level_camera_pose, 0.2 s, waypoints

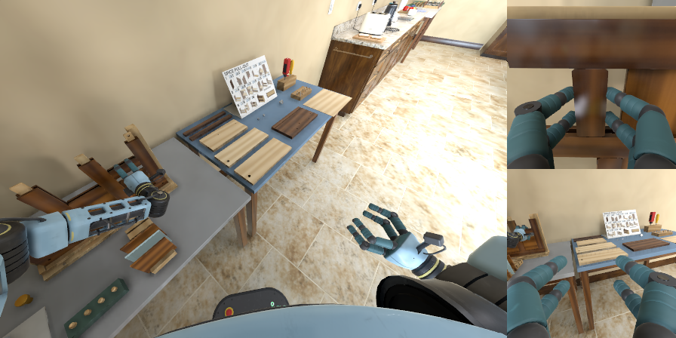R 301 444 192, -58 10 81, 82 7 57, 60, tips 19 -38 131, 19 38 131, -19 38 131, -19 -38 131. L -480 491 409, -76 -1 65, -1 100 0, 33, tips 19 23 130, 19 -26 131, -19 -26 131, -19 24 131. Base. Camera 1463, 0 77 64, 100 0 0
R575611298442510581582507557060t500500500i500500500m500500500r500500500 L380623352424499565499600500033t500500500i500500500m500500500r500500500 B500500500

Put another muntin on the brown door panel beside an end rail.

R575611298442509581582507557060t500499501m500501500r500499500 L380623352424499565499600500018t500475489i500541478m500541478r500460478
